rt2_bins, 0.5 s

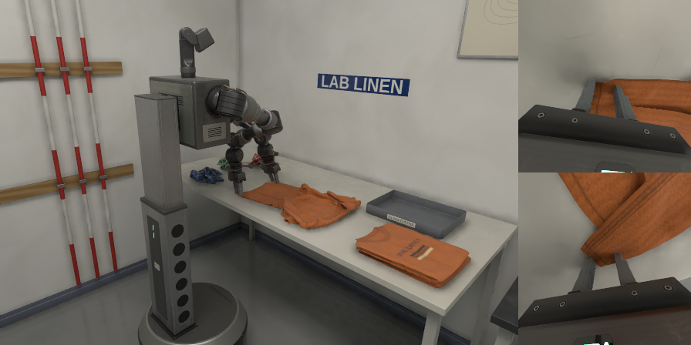R 338 18 15, 6 -8 -100, -18 -98 7, 36. L 613 12 17, 35 -4 -94, -5 -100 3, 34. Base. Camera -824 -1336 736, 66 68 -32, 72 -69 1

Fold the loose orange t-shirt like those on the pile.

0 127 124 129 128 128 128 199 128 124 128 128 129 128 200 128 128 128
